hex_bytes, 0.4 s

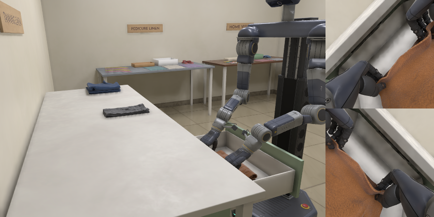R 236 638 1232, 0 100 0, -84 0 -55, 4, tips 12 32 124, 22 50 126, 4 51 128, -13 48 122, -27 49 109. L 307 638 1041, -1 100 0, 99 1 13, 0, tips 19 -37 124, 22 -55 127, 3 -51 127, -13 -48 122, -27 -49 109. Base. Camera 1301, -1 28 96, 100 3 0

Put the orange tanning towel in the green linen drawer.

7FA80A82680B7FF7FEFFF8008008008008008008008008008008008008008008007FC7FC8217F28027FFFFC800800800800800800800800800800800800800800800800800800
